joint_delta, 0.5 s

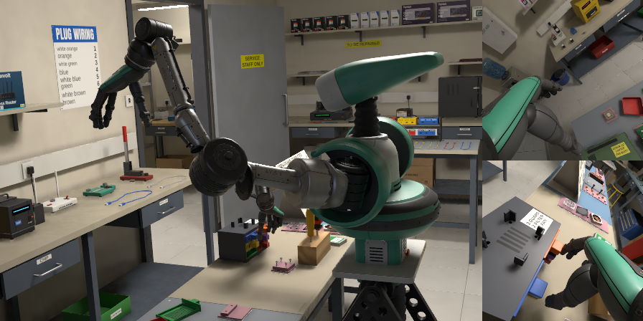R joints 66 64 -88 77 45 -77 124, 493 -533 97, 17 -1 -99, -10 -100 -1, 80, tips 15 -1 125, 25 94 125, 6 94 125, -10 40 66, -21 39 60. L joints 105 48 -45 78 69 -113 19, 482 331 624, 0 0 -100, -100 1 0, 96, tips 15 12 123, 21 -106 124, 4 -106 125, -13 -107 122, -28 -104 102. Torso joints 406. Base. Camera -290 1462 763, 39 -90 -18, -92 -39 -6

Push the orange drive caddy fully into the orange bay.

R500525504535498491506499t500501500i500500500m500500500l501500499 L500501500501501499501500 B500500500
